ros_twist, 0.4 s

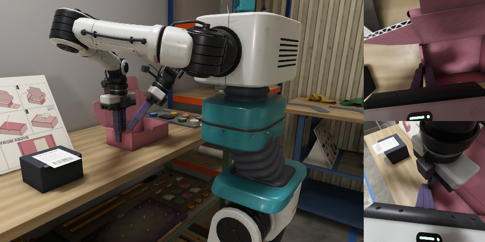R 425 109 92, 35 52 -77, 75 -66 -10, 0. L 470 122 41, 0 1 -100, 5 -100 -1, 8. Base. Camera -267 742 361, 57 -78 -26, -80 -59 1

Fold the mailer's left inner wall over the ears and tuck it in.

right_twist: {linear: {x: -0.005, y: 0.009, z: 0.001}, angular: {x: 0.03, y: -0.02, z: 0.04}}
right_gripper: {position: 0.000}
left_twist: {linear: {x: 0.000, y: 0.001, z: 0.000}, angular: {x: 0.00, y: 0.00, z: 0.00}}
left_gripper: {position: 0.000}
cmd_vel: {linear: {x: 0.000, y: 0.000}, angular: {z: 0.000}}
